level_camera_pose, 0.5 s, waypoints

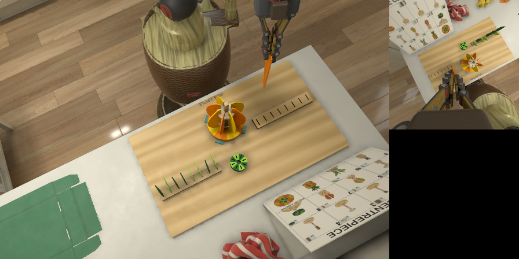R 137 662 441, 2 96 -26, -100 2 -1, 2. Camera 1028, -8 94 34, 100 8 0
R534665360502596474400502499002

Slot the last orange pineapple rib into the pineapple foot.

R512668357492596474405500531000
